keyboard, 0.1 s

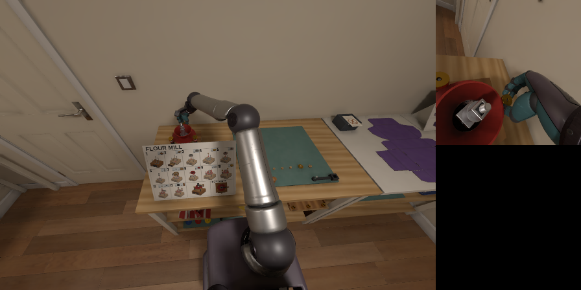R -208 602 686, -1 100 0, -77 -1 64, 18, tips 14 30 124, 24 62 125, 5 64 125, -10 43 56, -22 42 51. Base. Camera 759, 0 76 65, 100 0 0

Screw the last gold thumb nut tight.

> z2 thumb 0 -1 0 index 0 1 0 middle 0 1 0
